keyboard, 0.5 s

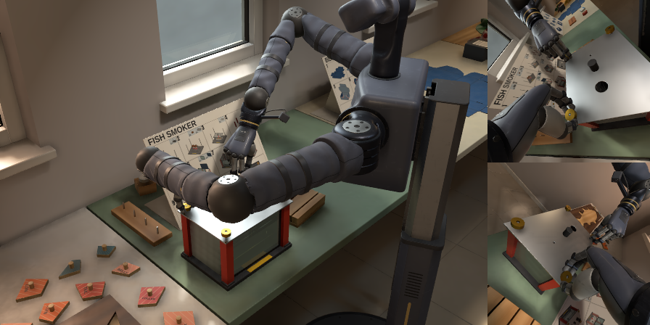R -10 877 1355, 0 100 0, -50 1 -86, 17, tips 15 31 124, 24 64 125, 6 63 125, -10 43 56, -22 41 51. L -168 877 1199, 0 100 0, -47 0 -88, 18, tips 16 -29 124, 24 -63 125, 6 -63 125, -10 -42 56, -22 -42 51. Base. Camera 1062, -1 53 85, 100 1 0

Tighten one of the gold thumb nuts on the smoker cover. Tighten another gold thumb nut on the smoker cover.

R> f1 s1 e40 x15 L> e40 x15
